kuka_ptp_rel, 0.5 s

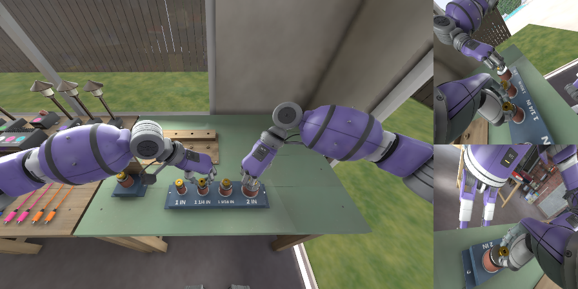R joints 86 47 -76 103 108 -81 -82, 380 -119 99, 1 0 -100, -67 74 -1, 17, tips 14 32 123, 24 64 125, 7 63 124, -10 40 63. L joints 82 50 -77 122 77 -55 -15, 377 50 98, 0 1 -100, -14 99 1, 17, tips 16 -32 123, 23 -64 125, 6 -64 124, -10 -40 63. Torso joints 462. Base. Head 0 48. Camera 151 0 527, 67 0 -74, 0 -100 0

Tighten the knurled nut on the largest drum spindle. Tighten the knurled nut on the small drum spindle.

R: PTP_REL {A1 -6.11, A2 15.11, A3 0.04, A4 20.94, A5 -28.45, A6 29.47, A7 62.51}
R: GRIP(2.1)
R: SET_thumb({thumb_x -0.4, thumb_y -5.0, thumb_z 2.8})
R: SET_index({index_x -0.5, index_y 1.7, index_z 0.6})
R: SET_middle({middle_x -0.4, middle_y 2.3, middle_z 1.3})
R: SET_ring({ring_x 0.0, ring_y 1.0, ring_z -4.8})
L: PTP_REL {A1 5.64, A2 -15.36, A3 -1.02, A4 -21.54, A5 24.98, A6 -28.36, A7 -59.44}
L: GRIP(2.1)
L: SET_thumb({thumb_x -1.2, thumb_y 0.7, thumb_z 1.6})
L: SET_index({index_x 0.0, index_y 0.1, index_z -0.2})
L: SET_middle({middle_x 0.9, middle_y -1.1, middle_z 0.4})
L: SET_ring({ring_x 0.0, ring_y -1.0, ring_z -5.0})
